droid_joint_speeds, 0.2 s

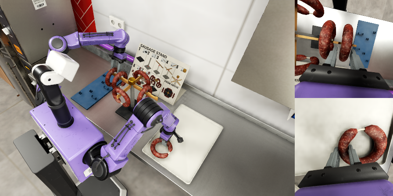R joints 142 7 1 112 -3 -36 -82, 463 -264 20, 0 0 -100, -99 -14 0, 30. L joints 136 32 50 79 6 -127 87, 492 212 269, -32 -4 -95, -14 99 0, 41. Torso joints 825. Base. Camera -76 -586 1104, 49 45 -75, 70 -71 4

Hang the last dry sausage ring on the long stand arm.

[0.17, 0.01, 0.00, 0.04, 0.04, -0.15, 0.04, 1.00, 0.06, -0.14, -0.05, -0.26, 0.27, -0.25, 0.05, 0.57, 0.001, 0.000, 0.000, 0.00]
